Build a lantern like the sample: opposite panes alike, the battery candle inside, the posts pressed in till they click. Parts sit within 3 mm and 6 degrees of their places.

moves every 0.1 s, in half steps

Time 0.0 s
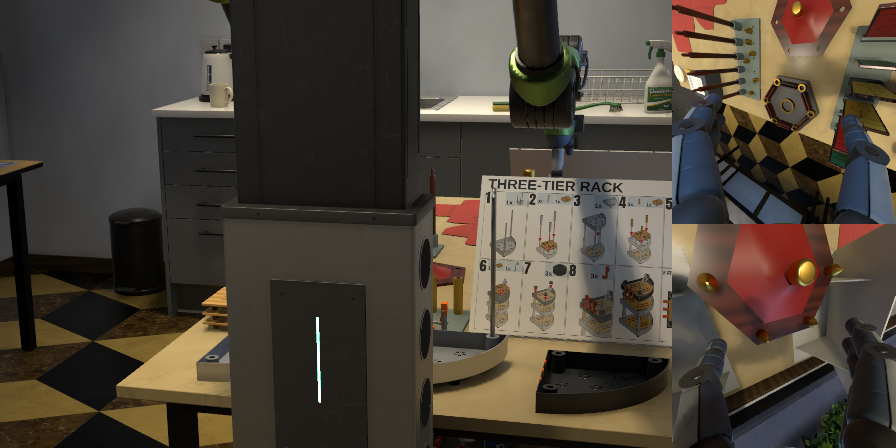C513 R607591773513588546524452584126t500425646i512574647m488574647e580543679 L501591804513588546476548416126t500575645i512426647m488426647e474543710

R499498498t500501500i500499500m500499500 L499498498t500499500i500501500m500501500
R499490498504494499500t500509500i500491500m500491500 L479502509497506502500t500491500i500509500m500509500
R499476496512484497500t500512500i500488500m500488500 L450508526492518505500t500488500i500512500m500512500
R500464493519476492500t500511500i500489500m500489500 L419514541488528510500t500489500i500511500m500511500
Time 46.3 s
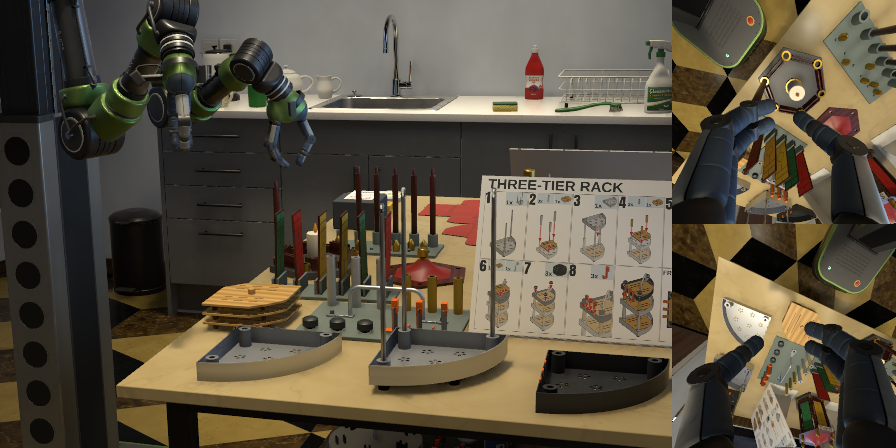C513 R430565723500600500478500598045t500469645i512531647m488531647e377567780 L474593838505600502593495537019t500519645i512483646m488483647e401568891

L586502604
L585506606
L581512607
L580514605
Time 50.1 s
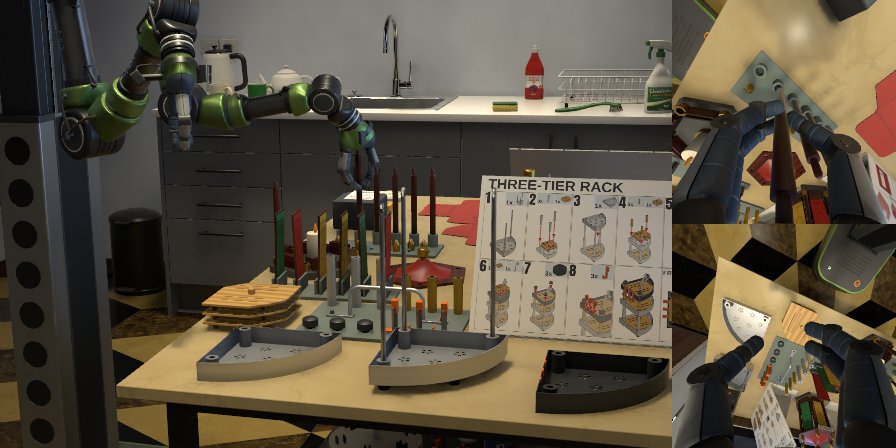C513 R430565723500600500478500598045t500469645i512531647m488531647e377567780 L511616885506600502592494538002t500510643i512492645m488491646e406568893

Lt500495499i500503499m500506498
hold
Lt500495498
Lt500494498i500505499m500507498
L483494489
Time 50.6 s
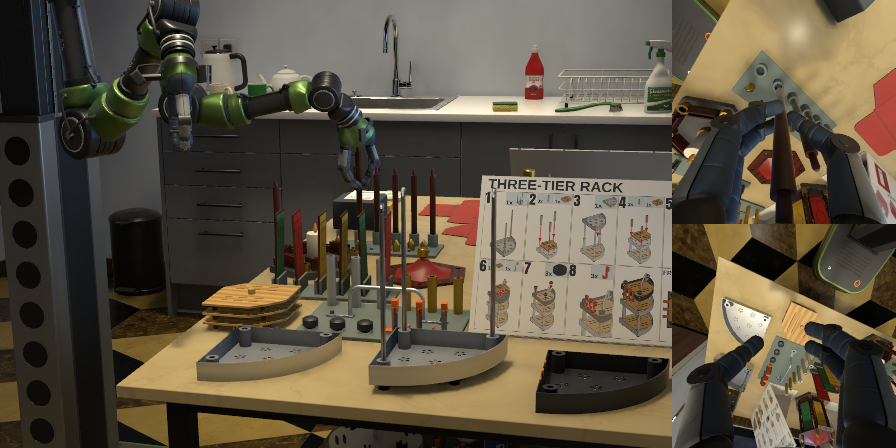C513 R430565723500600500478500598045t500469645i512531647m488531647e377567780 L511615885506600502592494538003t500511644i512491646m488491646e407568893

L455484471
L436474440
L433468410
L445466387
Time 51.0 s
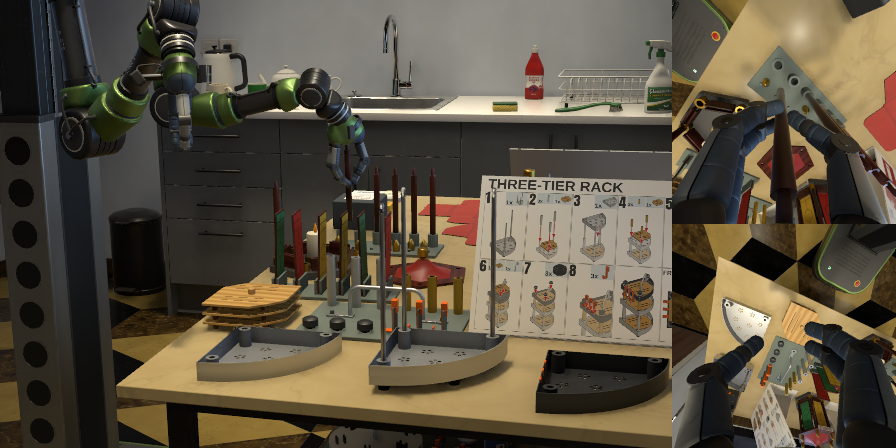C513 R430565723500600500478500598045t500469645i512531647m488531647e377567780 L503612877506600502592494538002t500511644i512492646m488491647e401568894

L458468374500502502500
L469470368500504502500t500492497i500505498m500508497
L475474364i500506497
L474480362498506502500t500493497i500505498m500507497
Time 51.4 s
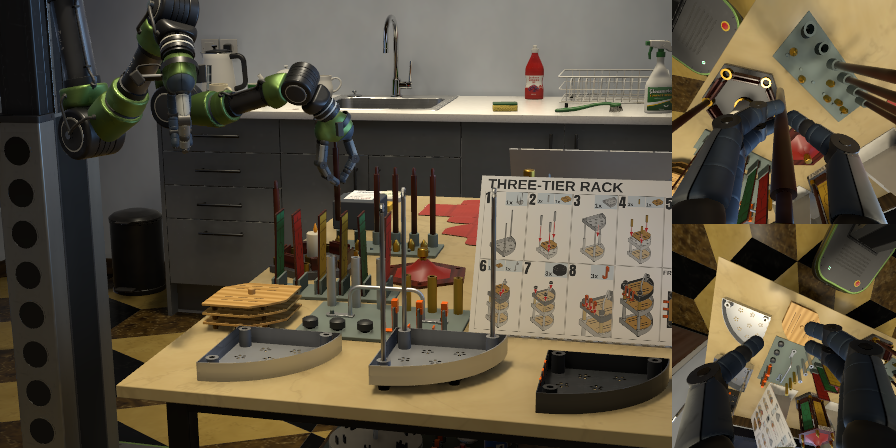C513 R430565723500600500478500598045t500469645i512531647m488531647e377567780 L497607856506600503593494537002t500511644i512492646m488491647e404568891

L470486363498506502500t500495498i500503498m500506497
L462496365498506500500
L455508369498506500500t500494497i500504498m500507497
L445526381498506500500t500494498
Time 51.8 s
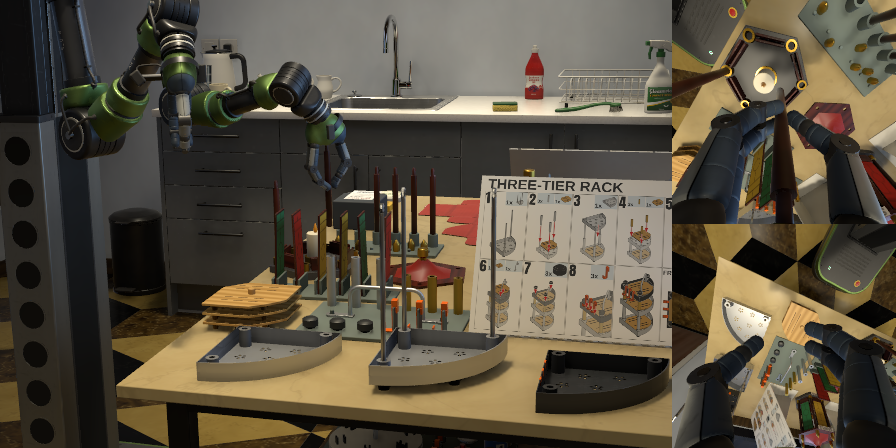C513 R430565723500600500478500598045t500469645i512531647m488531647e377567780 L492606833505600502594494534002t500511644i512491646m488491647e410567883

L436544395498508502500t500493497i500505498
L435552418t500492497i500507498m500509497
L442552439498504502500t500491496i500507497
L457542462498504500500t500490496i500508497m500510496
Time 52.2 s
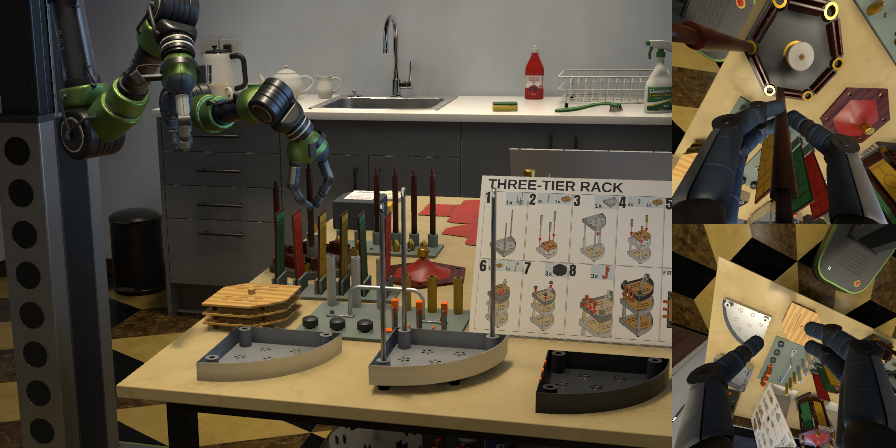C513 R430565723500600500478500598045t500469645i512531647m488531647e377567780 L483613819505600502595495531002t500511644i512492646m488491647e410566879

L475532481t500492497i500506498m500508497
L489522494t500494498i500504498m500506497
L496516499498500500500t500495498
L498512500i500503498
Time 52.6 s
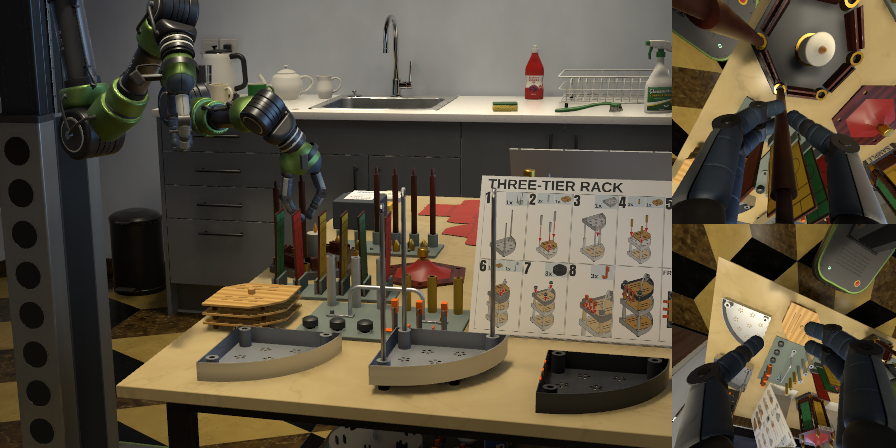C513 R430565723500600500478500598045t500469645i512531647m488531647e377567780 L479619815504600502595495529002t500511645i512492646m488491647e409566879

Lt500495498i500503499m500506498
L498504502i500504499
Lt500494498
hold
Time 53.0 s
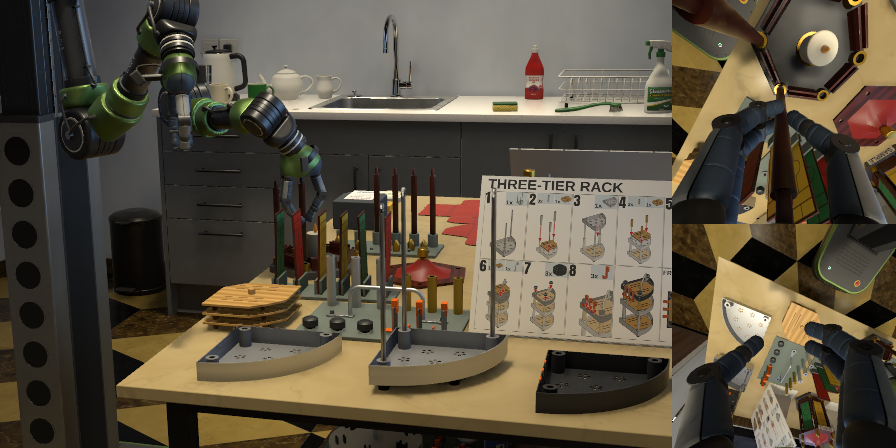C513 R430565723500600500478500598045t500469645i512531647m488531647e377567780 L479620815504600501595496530003t500511645i512491646m488491647e409566879

L498500502
Lt500495498i500503498
Lt500496499m500505498
Lt500497499i500502499
hold
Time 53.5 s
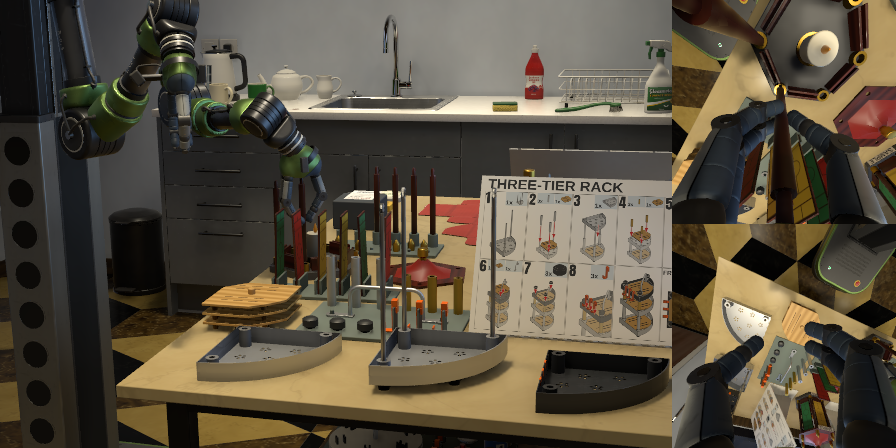C513 R430565723500600500478500598045t500469645i512531647m488531647e377567780 L479620815504600501595496530003t500511645i512491646m488491647e409566879

hold
hold
L500502502m500504498
L500506502
L500508502
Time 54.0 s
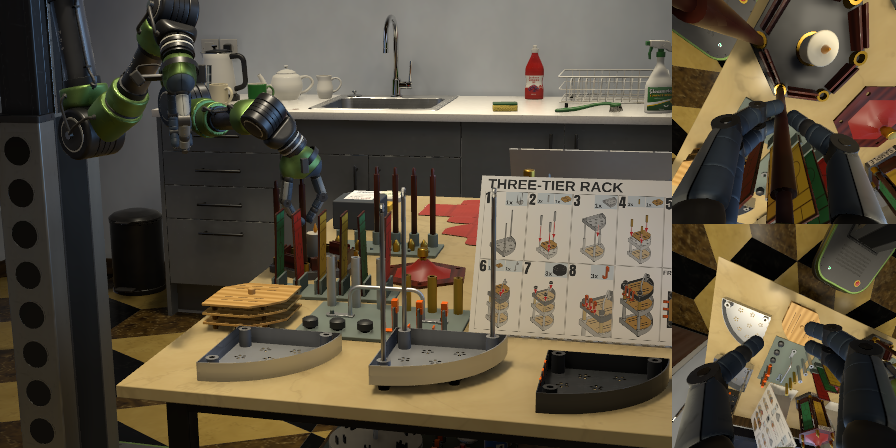C513 R430565723500600500478500598045t500469645i512531647m488531647e377567780 L479621815504600501595496530003t500511645i512491646m488491647e409566879

L498510502
L498512502t500496498i500503499m500505498
L498514502m500506498
L498514502
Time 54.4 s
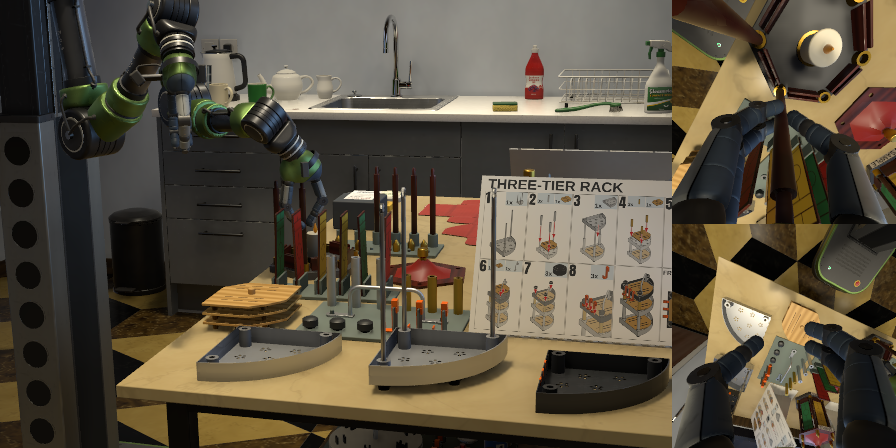C513 R430565723500600500478500598045t500469645i512531647m488531647e377567780 L479623815504600501595496530003t500511645i512491646m488491647e409566879

L498512502t500495498i500504498
L498512500t500494498i500505498m500507497
L498512500
L498512500
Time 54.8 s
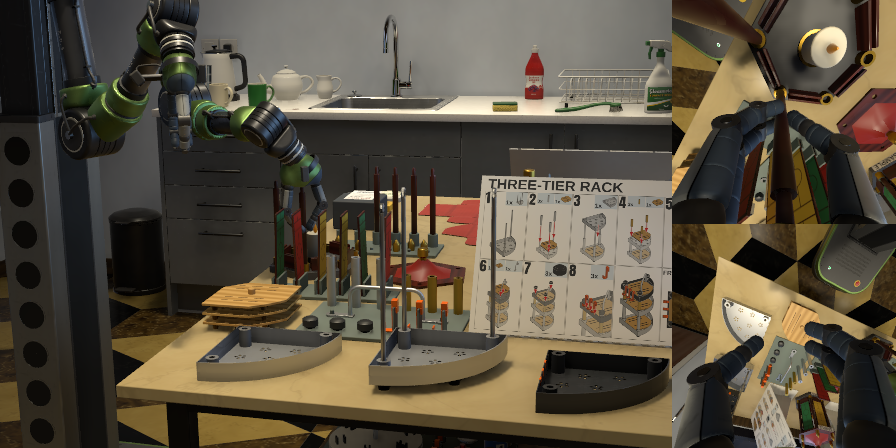C513 R430565723500600500478500598045t500469645i512531647m488531647e377567780 L479625815504600501595496530002t500511645i512492646m488491647e409566879

L498512502
L498514502
L498518502t500493497i500505498m500507497
L499522504t500492497i500506498m500508497
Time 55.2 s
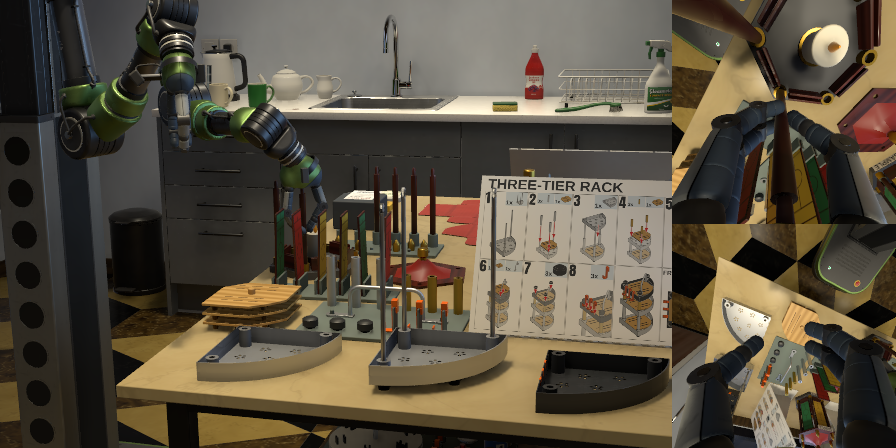C513 R430565723500600500478500598045t500469645i512531647m488531647e377567780 L479626815504600501595495530002t500511645i512492646m488492646e409566878

L499526504
L498498502t500491496i500507498m500509497
hold
hold
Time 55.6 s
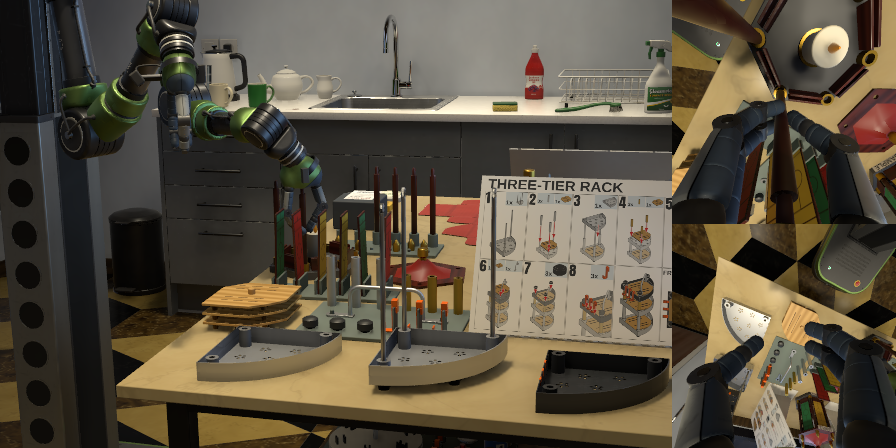C513 R430565723500600500478500598045t500469645i512531647m488531647e377567780 L479626815504600501595496530001t500510644i512492646m488492646e409566879

Li500507497
hold
hold
L498496502t500493497i500505498m500507497
L498492502t500495498i500503499m500505498
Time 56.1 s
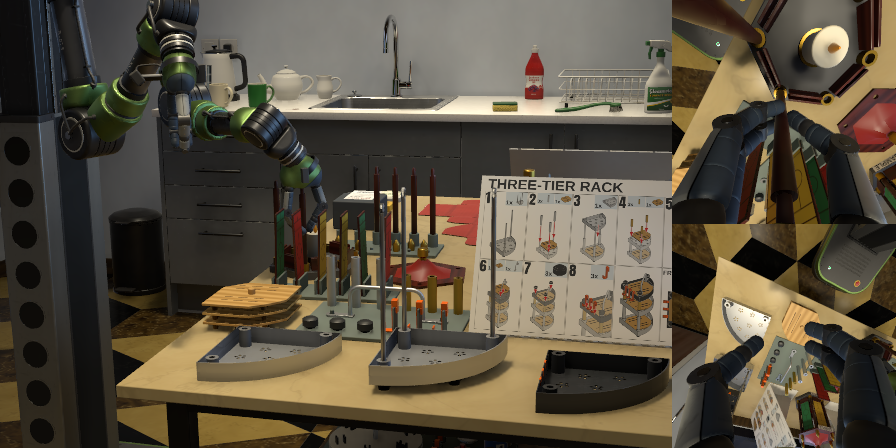C513 R430565723500600500478500598045t500469645i512531647m488531647e377567780 L479625815504600501595496530002t500511645i512492646m488492647e409566879

Lt500496499i500502499m500504498
hold
hold
Li500504498
Lm500505498
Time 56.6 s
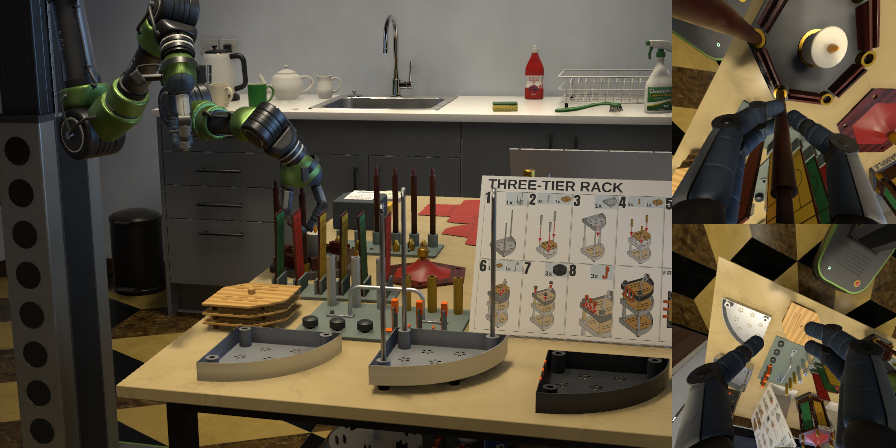C513 R430565723500600500478500598045t500469645i512531647m488531647e377567780 L479625815504600501595496530003t500511645i512491646m488491647e409566879

Lt500496499i500503499
Lt500497499i500502500m500503499
L498494502t500501499i500497500m500498499
Lt500506500i500493500m500493500
Lt500507500i500492500m500492500
Li500493500m500493500
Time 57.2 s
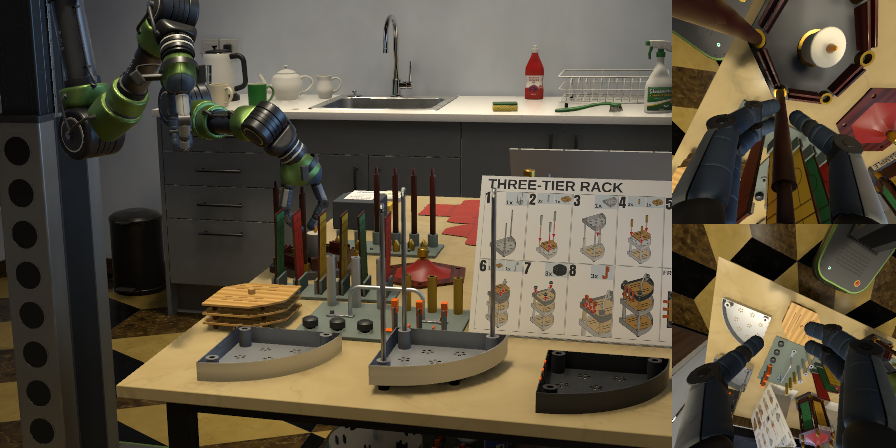C513 R430565723500600500478500598045t500469645i512531647m488531647e377567780 L479624815504600501595496530013t500516645i512486647m488486647e409566879

Li500496500m500496500
L498476502i500499500
L498436502
L498396502
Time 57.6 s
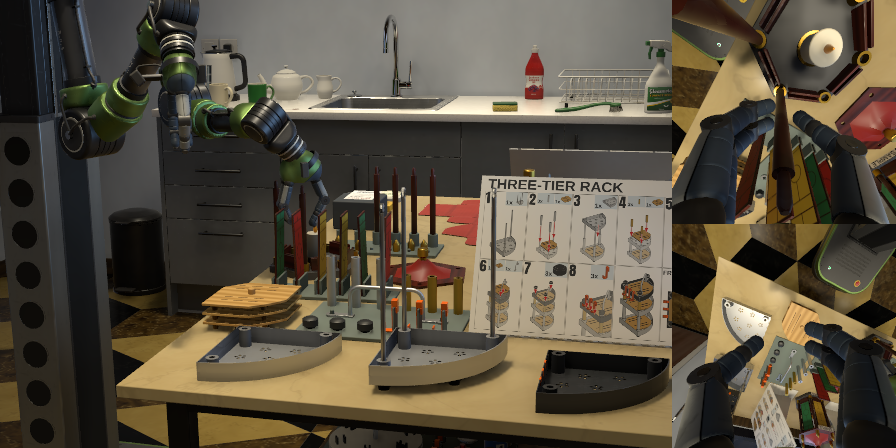C513 R430565723500600500478500598045t500469645i512531647m488531647e377567780 L479621815504600501595496530019t500519645i512482647m488482647e409566879

L498370502
L504366509
L512370520
L528398545500498500500
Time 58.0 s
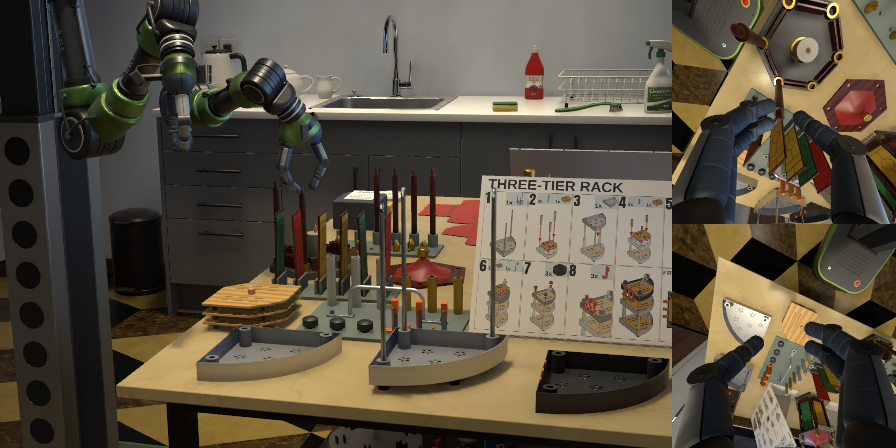C513 R430565723500600500478500598045t500469645i512531647m488531647e377567780 L480600816505600501595495530019t500519645i512482647m488482647e411566877

L549440575500492500500
L565476602500488500500
L574496617502484500500
L578502622502482500500
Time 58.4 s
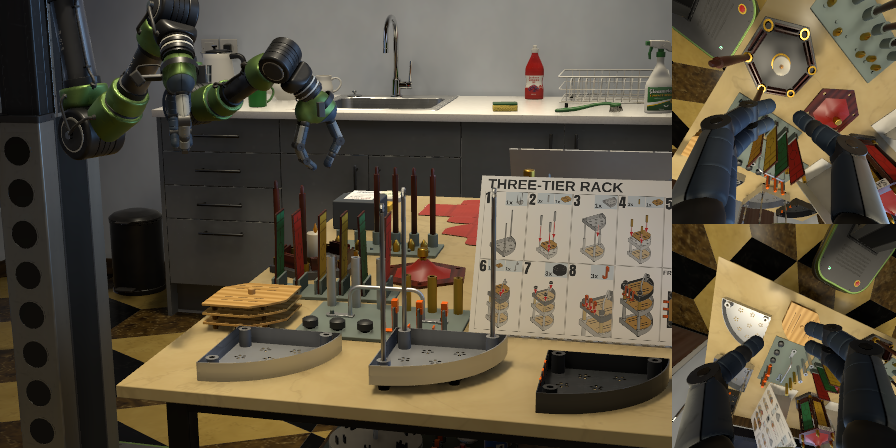C513 R430565723500600500478500598045t500469645i512531647m488531647e377567780 L490593830504600501594496535019t500519645i512482647m488482647e412566880

L578504622502480498500
L576506623502480498500
L576510623502480498500
L574514623502482498500
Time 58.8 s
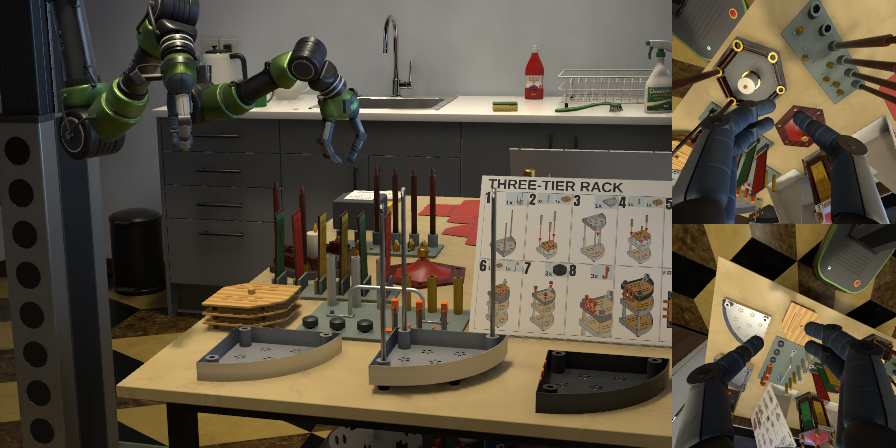C513 R430565723500600500478500598045t500469645i512531647m488531647e377567780 L502594849504600502589495545019t500519645i512482647m488482647e415566884

L572516624502482498500
L570518624502484498500
L565520621
L558520608
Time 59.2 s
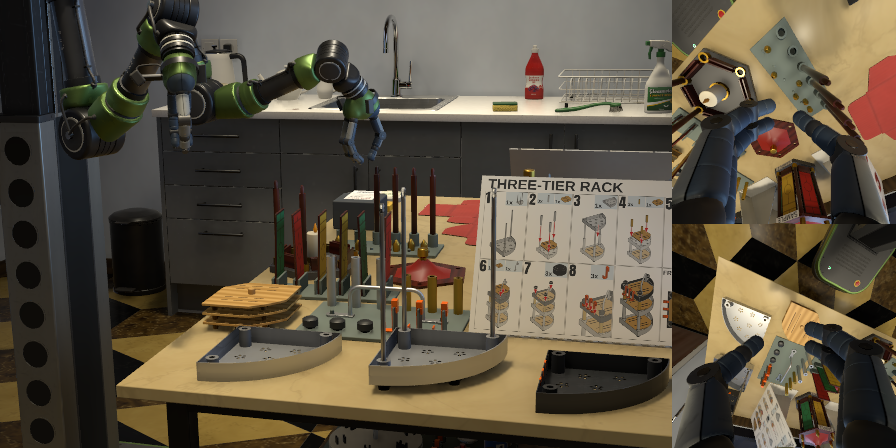C513 R430565723500600500478500598045t500469645i512531647m488531647e377567780 L514597869504600503585495553019t500519645i512482647m488482647e419566887

L549518592
L532512565
L518506537
hold
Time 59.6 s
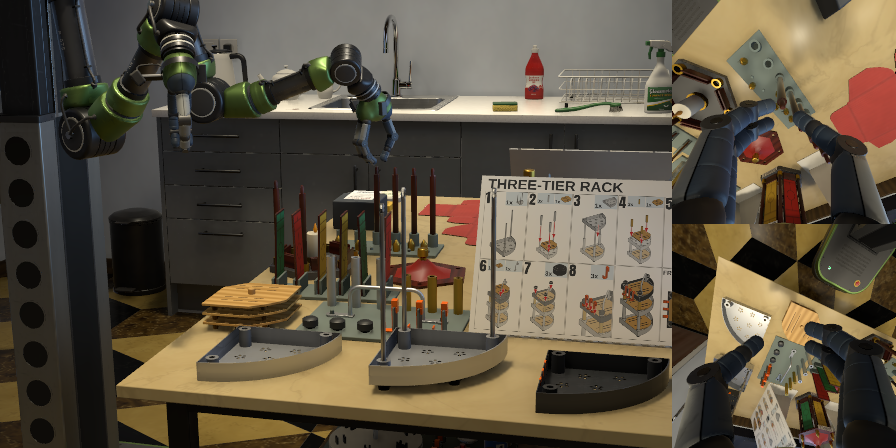C513 R430565723500600500478500598045t500469645i512531647m488531647e377567780 L521600881505600503584495553019t500519645i512482647m488482647e422565889

hold
hold
hold
L498542500
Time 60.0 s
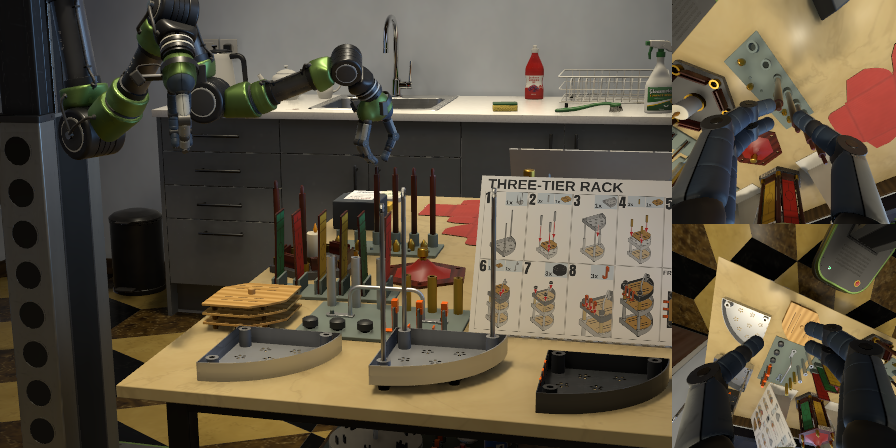C513 R430565723500600500478500598045t500469645i512531647m488531647e377567780 L522600882505600503584494553019t500519645i512482647m488482647e422565889

L498582500
L498614500
L498620500
L498608500
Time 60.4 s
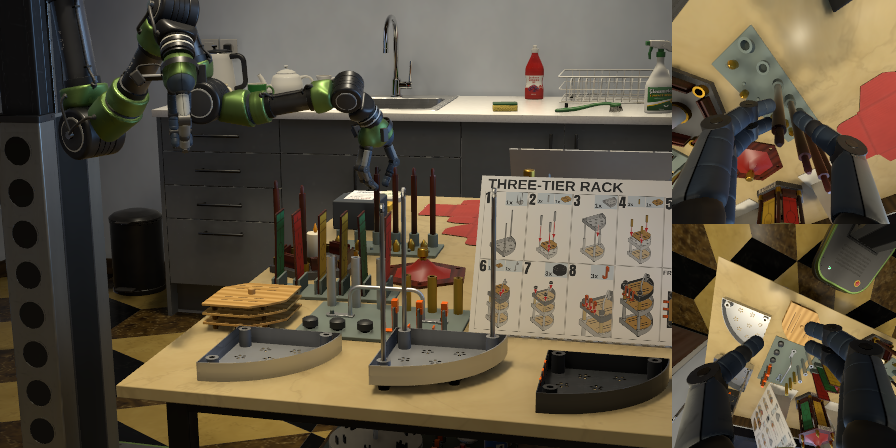C513 R430565723500600500478500598045t500469645i512531647m488531647e377567780 L522615882505600503584494553019t500519645i512482647m488482647e420566890

L496588501
L496562501
L496538501t500496500i500504500m500505500
L498520502t500495500i500505500
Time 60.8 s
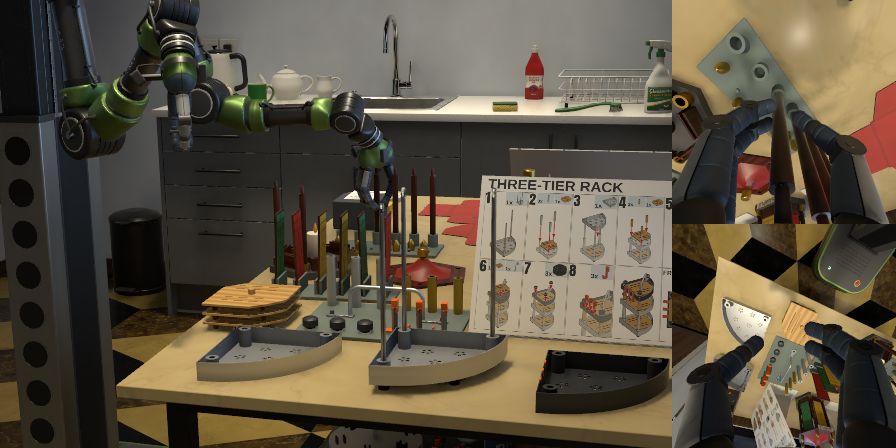C513 R430565723500600500478500598045t500469645i512531647m488531647e377567780 L521628882505600503584494553016t500517645i512484647m488484647e420566890

Li500505500m500505500
Lt500495500i500505500m500505500
Lt500499499i500502499m500502499
Lt500496498i500504498m500504498
Lt500492496i500507496m500507496
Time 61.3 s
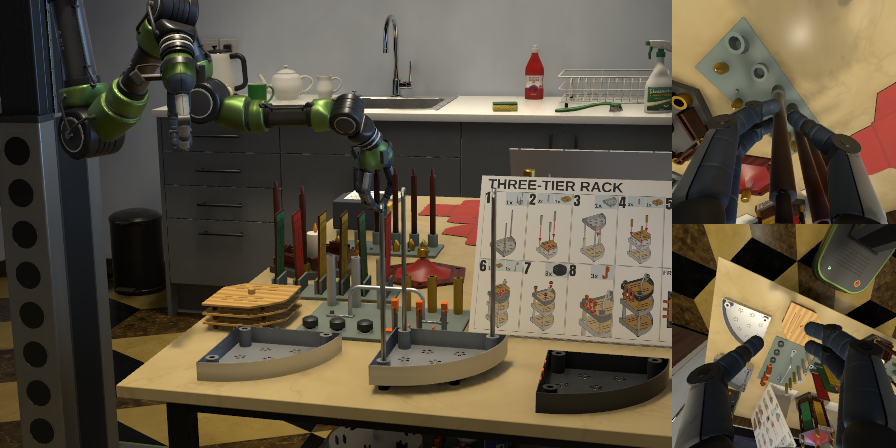C513 R430565723500600500478500598045t500469645i512531647m488531647e377567780 L521628882505600503584494553007t500512644i512488646m488487647e420566890

Lt500490495i500509496m500509496
L498498500t500493497
L498482500t500493497i500508497m500508497
L498460500
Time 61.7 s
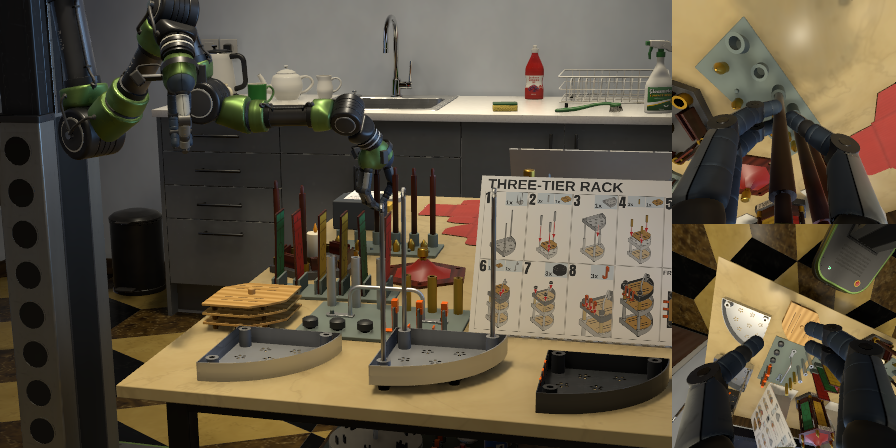C513 R430565723500600500478500598045t500469645i512531647m488531647e377567780 L521628882505600503584494553002t500509643i512489645m488490645e420566890

L498434502m500506498
L498420502i500508497
L498436500
L498462500
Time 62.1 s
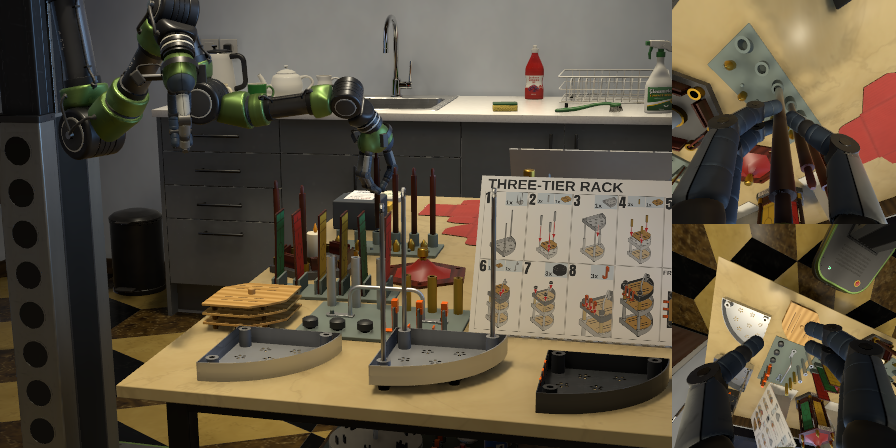C513 R430565723500600500478500598045t500469645i512531647m488531647e377567780 L522617882505600503584494553002t500509643i512490646m488490645e419566890

hold
hold
hold
hold
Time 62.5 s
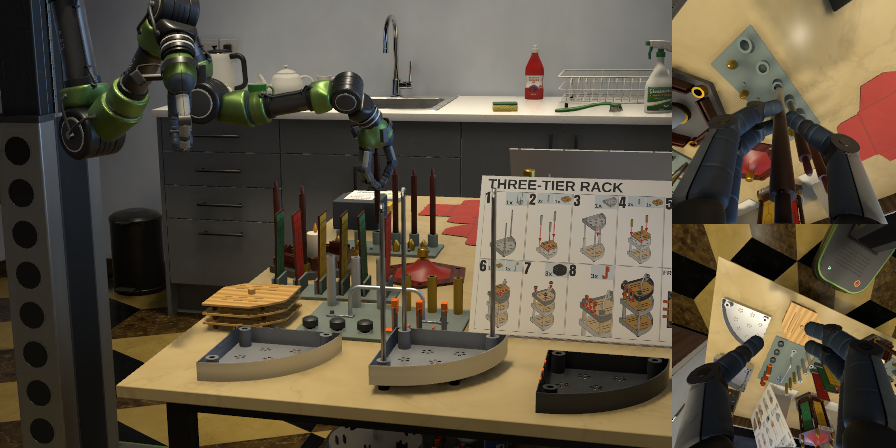C513 R430565723500600500478500598045t500469645i512531647m488531647e377567780 L522615882505600503584494553002t500509643i512490646m488490645e419566890

L478496472
L456494440
L442492410
L440490392
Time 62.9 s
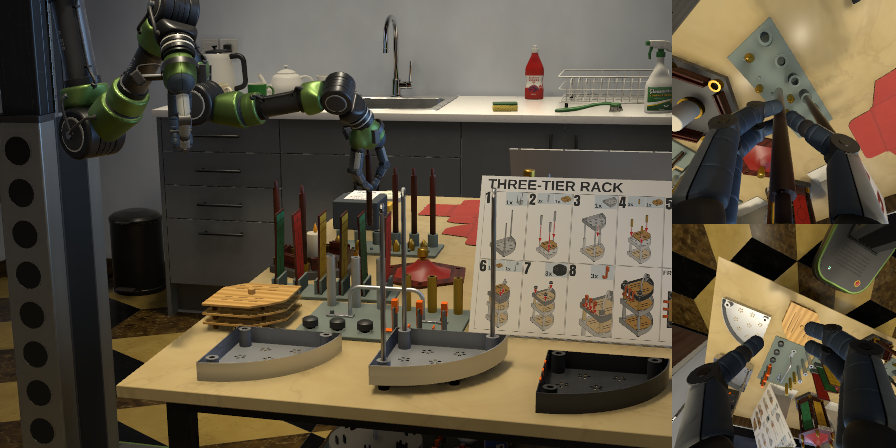C513 R430565723500600500478500598045t500469645i512531647m488531647e377567780 L515614872505600503584494553002t500509643i512490646m488490645e416566889

L448488382
L453490377
L461490376
L465492375
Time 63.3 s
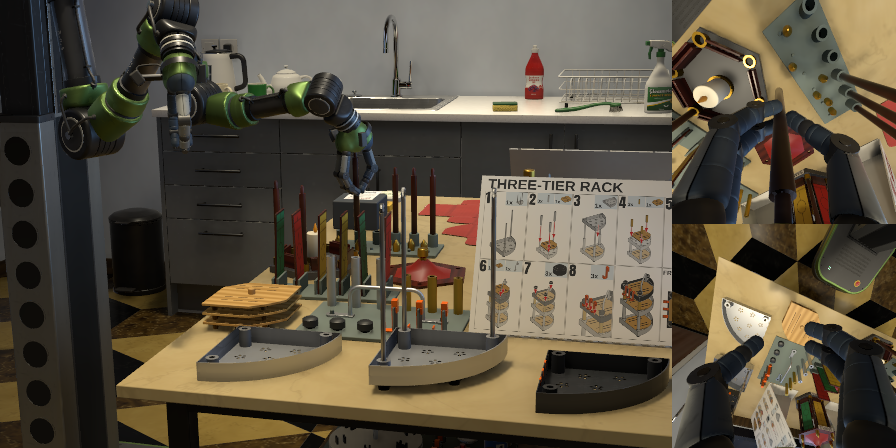C513 R430565723500600500478500598045t500469645i512531647m488531647e377567780 L508613852505600504584494553002t500509643i512490646m488490645e415566885

L466494372498500502500
L466496372
L467502376
L469508384
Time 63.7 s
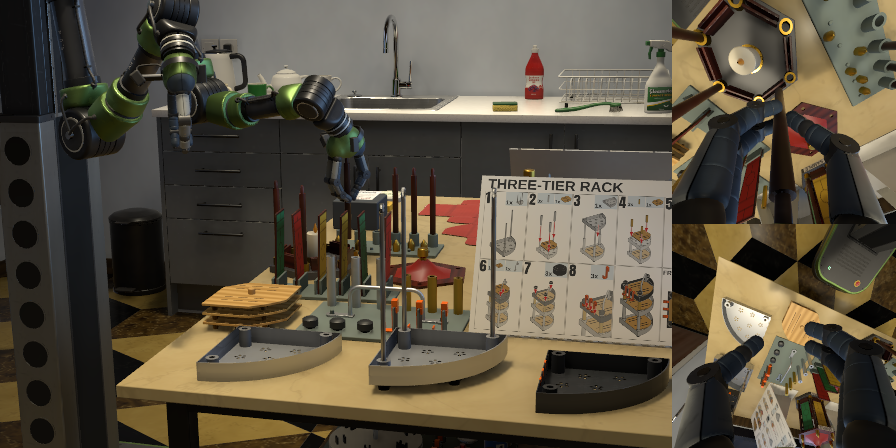C513 R430565723500600500478500598045t500469645i512531647m488531647e377567780 L503613831505600503584494553002t500509643i512490646m488490645e419564877

L474518409
L482524434
L488526466
L493524485
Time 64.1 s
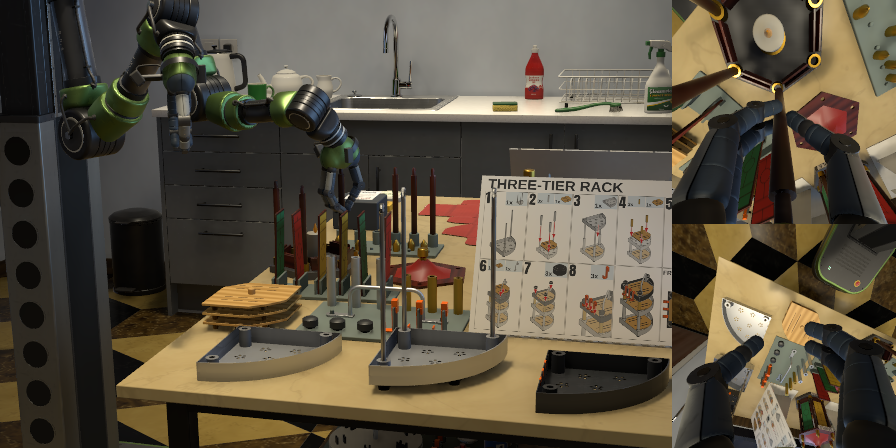C513 R430565723500600500478500598045t500469645i512531647m488531647e377567780 L500617820504600503584495553002t500509643i512490646m488490645e422562871

L497518497
L498512500
L498508502
L498506502
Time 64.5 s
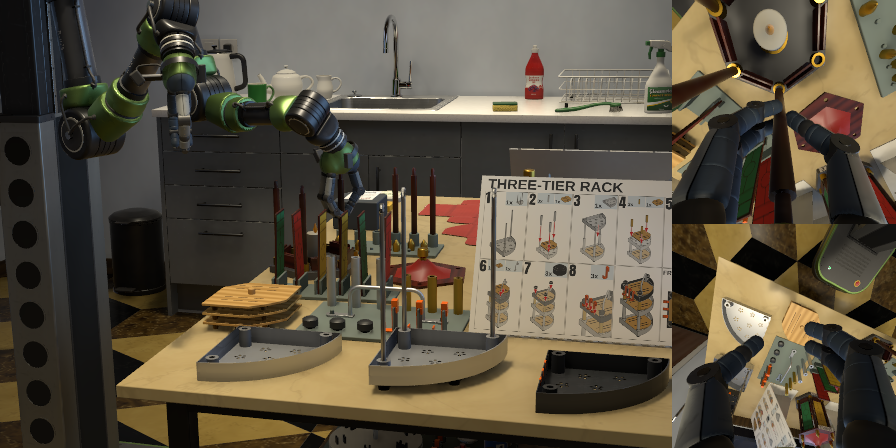C513 R430565723500600500478500598045t500469645i512531647m488531647e377567780 L500619820504600503584495553002t500509643i512490646m488490645e422562870

hold
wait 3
L498500502
L498502502498500498500
L498506502
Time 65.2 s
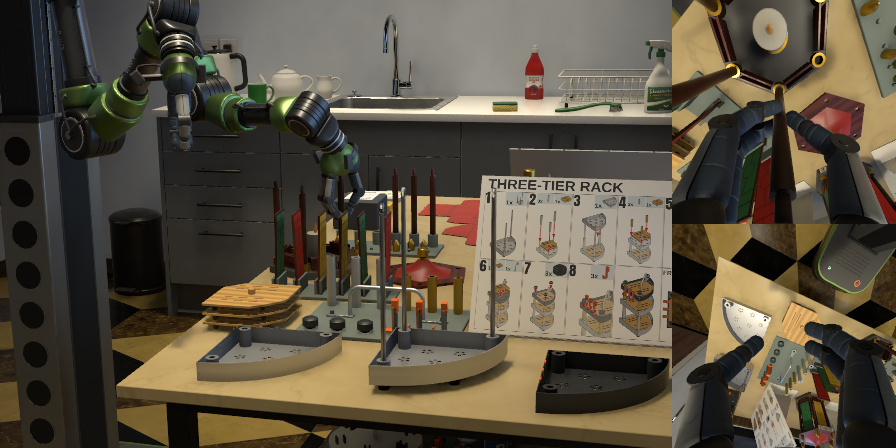C513 R430565723500600500478500598045t500469645i512531647m488531647e377567780 L500620820504600503584495553002t500509643i512490646m488490645e422562871

L498508502
L498512502
L498514502
L498514502
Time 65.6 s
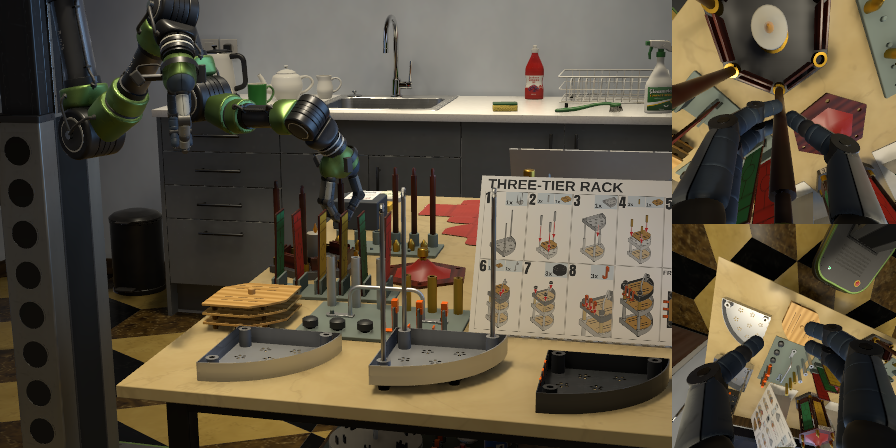C513 R430565723500600500478500598045t500469645i512531647m488531647e377567780 L500622820505600502584495553002t500509643i512490646m488490645e421562871

L498512502
L498512502
L498514502
L498514502
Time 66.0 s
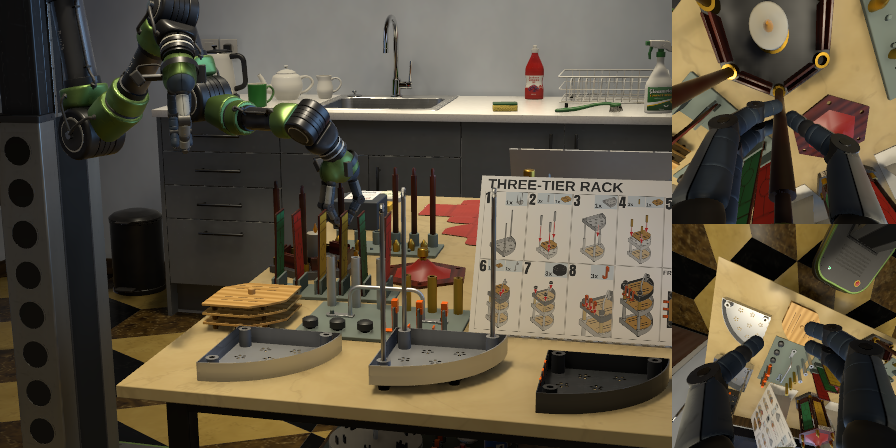C513 R430565723500600500478500598045t500469645i512531647m488531647e377567780 L500624820505600502584495553002t500509643i512490646m488490645e422562871

L498514502
L498512502
L498514502
L498518502
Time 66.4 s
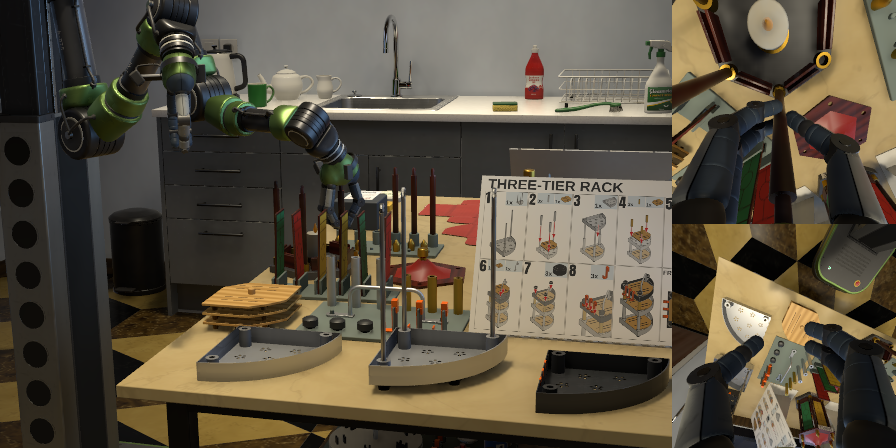C513 R430565723500600500478500598045t500469645i512531647m488531647e377567780 L500625820505600502584495553002t500509643i512490645m488491645e422562870

L498524502
L498528502
L500500502t500492497m500507498
hold
